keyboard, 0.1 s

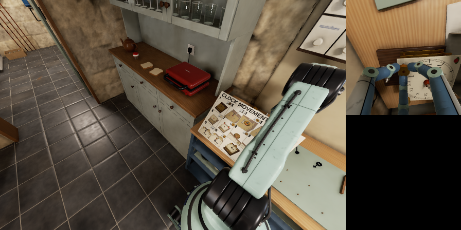R 624 603 499, -1 100 0, -100 -1 3, 18, tips 0 -17 146, 16 9 146, -14 8 146. Base. Camera 1529, 0 75 66, 100 0 0

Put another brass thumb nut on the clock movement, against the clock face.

> f2 x15
